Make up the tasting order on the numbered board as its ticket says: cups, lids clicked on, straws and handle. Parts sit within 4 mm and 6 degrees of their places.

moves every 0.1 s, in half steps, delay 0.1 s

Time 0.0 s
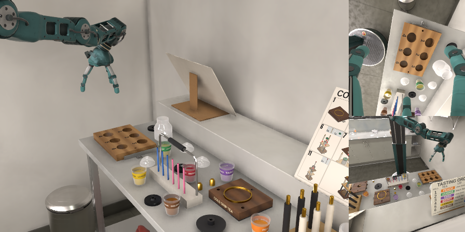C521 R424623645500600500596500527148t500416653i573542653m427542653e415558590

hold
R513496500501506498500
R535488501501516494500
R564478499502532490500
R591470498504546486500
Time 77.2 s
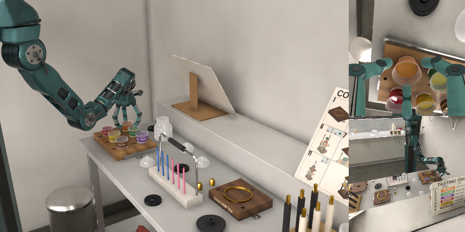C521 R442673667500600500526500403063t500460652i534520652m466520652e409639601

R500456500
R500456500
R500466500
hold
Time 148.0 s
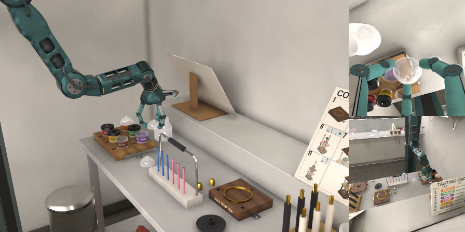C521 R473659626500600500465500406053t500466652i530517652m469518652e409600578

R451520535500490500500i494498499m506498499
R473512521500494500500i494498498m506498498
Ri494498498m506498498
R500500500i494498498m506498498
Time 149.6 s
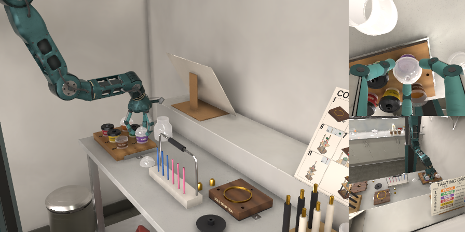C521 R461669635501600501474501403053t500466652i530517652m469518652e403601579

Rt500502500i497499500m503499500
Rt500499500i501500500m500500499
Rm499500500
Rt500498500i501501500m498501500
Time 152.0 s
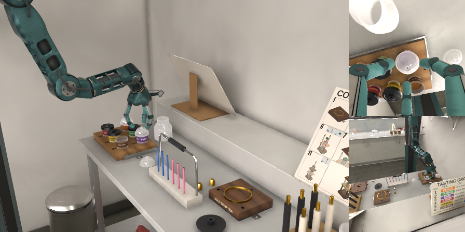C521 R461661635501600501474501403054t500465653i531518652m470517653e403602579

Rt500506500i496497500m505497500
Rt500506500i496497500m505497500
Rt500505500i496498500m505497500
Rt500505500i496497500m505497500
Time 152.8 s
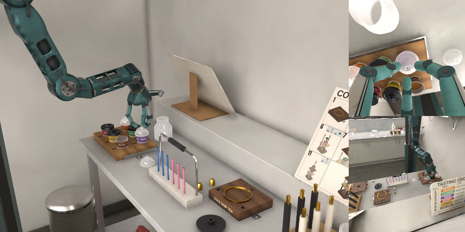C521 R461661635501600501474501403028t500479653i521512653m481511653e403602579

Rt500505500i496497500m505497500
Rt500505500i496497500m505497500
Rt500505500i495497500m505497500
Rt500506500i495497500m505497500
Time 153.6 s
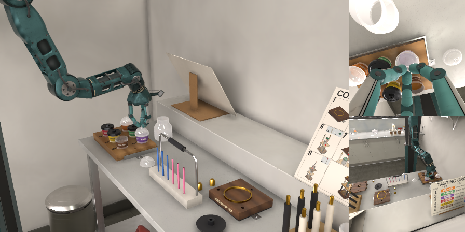C521 R461661635501600501474501403004t500491653i511506653m493504654e403602579

Ri495497500
Rt500505497i497498498m505497497
Ri496497497m506496497
hold
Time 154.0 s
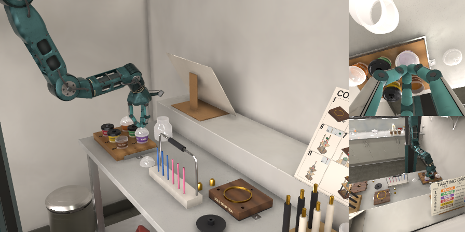C521 R461661635501600501474501403000t500493654i508505654m493504654e403602579

Rt500506497i494497497m508496496
R500504500
R498508499499500502500m507496496
R498512499
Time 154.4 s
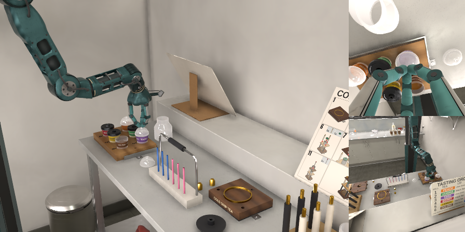C521 R461662635501600501474501403000t500493653i508504653m494504654e403602579

R500518500t500505497
R501522498m506497497
R499528497
Rm505497497
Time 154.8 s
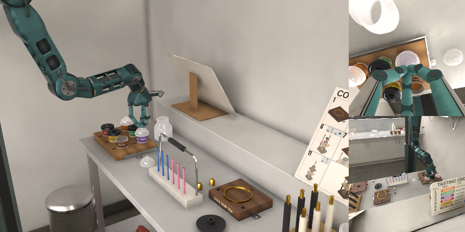C521 R461662635501600501474501403000t500493653i507504653m494504653e403601579

R500528500
Rt500504498
R498526499m505497498
hold
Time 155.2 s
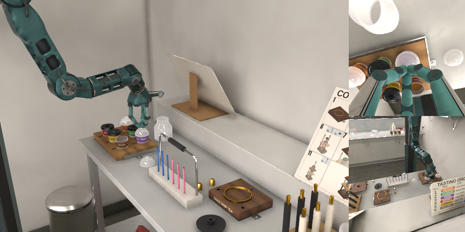C521 R461662635501600501474501404000t500493653i507504652m493504652e404601579

hold
R499522497
R499508497t500499499i500500499m500500499
R500492496t500482501i513508501m485509502
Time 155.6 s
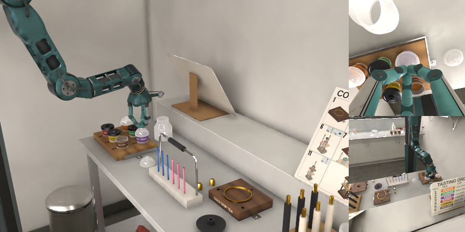C521 R461662635501600501474501404000t500493653i507504652m494504652e403601579

R502484486499502502500t500471500i527516501m470517501
R505480469500508500500t500470500i529517501m469518501
R511488439500518500500t500477499i521512500
R516500413500526500500t500488499m490506499
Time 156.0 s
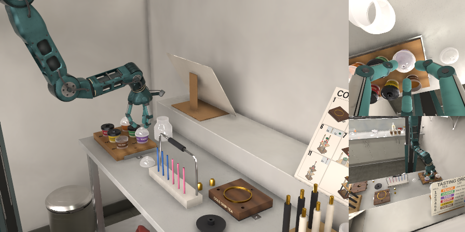C521 R462660632500600500471500404049t500467653i527516653m471517654e402602577

R520520399500532500500
R521538397500536500500t500499500
R520554410498530499500m501500500
R515562425498522499500t500501500
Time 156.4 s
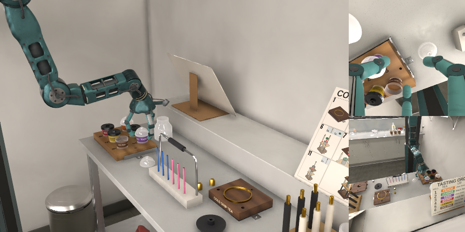C521 R466663611500600501450501413072t500455652i538522653m461522653e397605569

R509552447498516499500
R506536468498508499500t500501500
R503520484498502499500
hold
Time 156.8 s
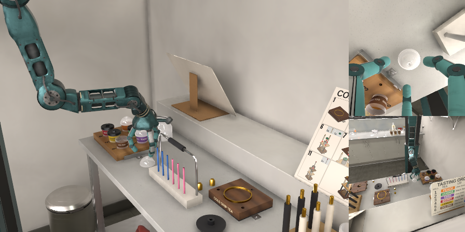C521 R468674598500600500440500420071t500456653i538522653m462522653e395605566

hold
hold
R499524502
R499546502
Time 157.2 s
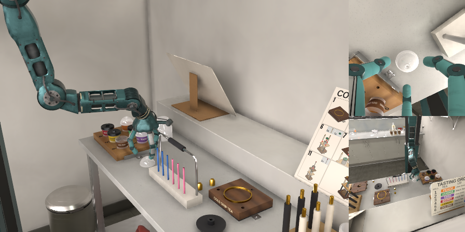C521 R468675598500600500439500420071t500457653i538522653m462522653e395605566

R500550500
R500542500
R500524500
R500508500
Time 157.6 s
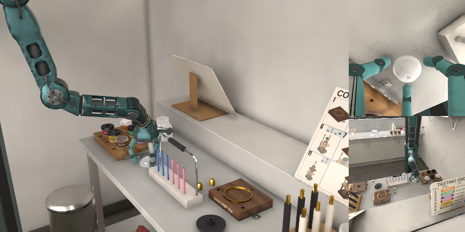C521 R468684598500600500440500420071t500457653i538522653m462522653e398604567

hold
Rm501500500
Rt500503500i498499500m503498500
Rt500509500i493496500m507496500
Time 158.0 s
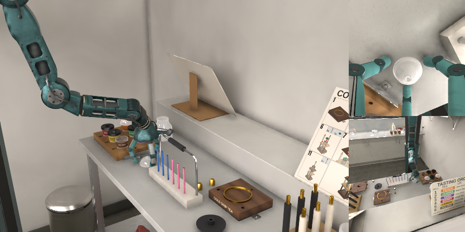C521 R469685598500600500440500420071t500457653i538522652m462522652e399604567

Rt500512500i490494500m510494500
Rt500507500i490494500m510494500
Rt500505500i496498500m509495500
Rt500502499m502499499
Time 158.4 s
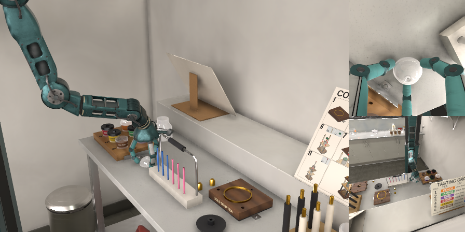C521 R469685598500600500439500420056t500467653i531518653m467519653e399604567

Rt500506498i494497498m506496498
Rt500505498
R497502501
R494486504
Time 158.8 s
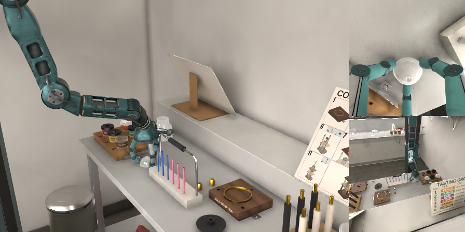C521 R469685598500600500439500420054t500468652i531518652m467519652e399604567

R486464511500498500500i494497499
R469440530500494500500
R450430547500488500500
R436430558500482500500
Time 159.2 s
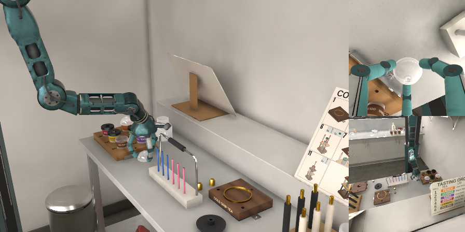C521 R467680600500600500440500420053t500468652i530518652m468519652e394605567

R430436567500478500500
R427452568500476500500
R430472565501478503500
R445490552501486503500
